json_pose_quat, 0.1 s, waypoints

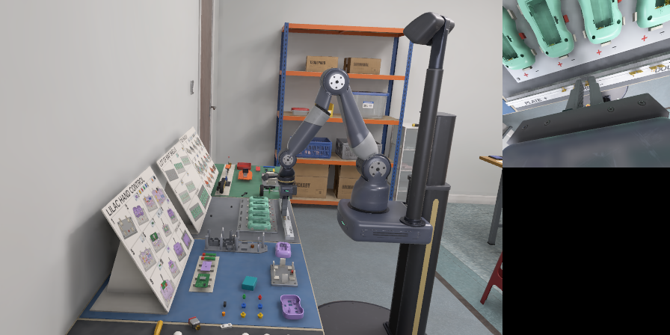R 399 7 29, -1 1 -100, 0 -100 -1, 14. Base. Camera 542 1524 582, 0 -97 -24, -100 -1 4
{"arm": {"position": [0.399, 0.007, 0.029], "rotation": [0.003, -1.000, 0.001, 0.004], "gripper": 0.014}, "base": [0.000, 0.000, 0.000]}

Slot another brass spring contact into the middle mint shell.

{"arm": {"position": [0.399, 0.007, 0.028], "gripper": 0.008}, "base": [0.000, 0.001, 0.000]}
